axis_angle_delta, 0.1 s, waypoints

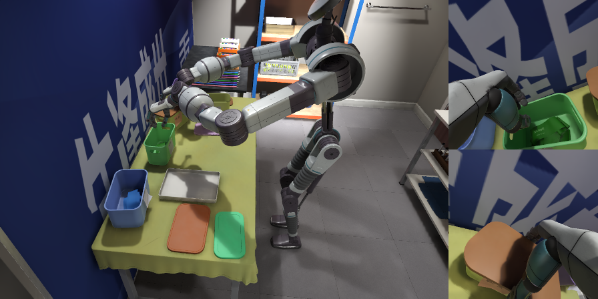R 844 -225 148, -3 -6 -100, 91 -42 0, 119, tips 22 -18 149, 29 135 151, 7 134 152. L 841 78 215, 12 0 -99, -97 -19 -11, 23, tips 21 -36 153, 30 -79 155, 6 -80 154. Base. Camera 384 1386 1125, 6 -78 -63, -100 -9 2

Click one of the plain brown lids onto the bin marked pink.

right position: 0.1 0.1 -0.6; rotation: 0.12 -0.99 0.00 2.4; gripper: 11.7; thumb: 0.0 1.0 0.2; index: 0.0 -1.0 0.3; middle: 0.0 -0.6 0.1
left position: 0.0 0.0 0.0; rotation: -0.24 -0.97 -0.01 0.3; gripper: 2.3; thumb: 0.0 0.0 0.0; index: 0.0 0.0 0.0; middle: 0.0 0.0 0.0
base: 0.0 0.0 0.0
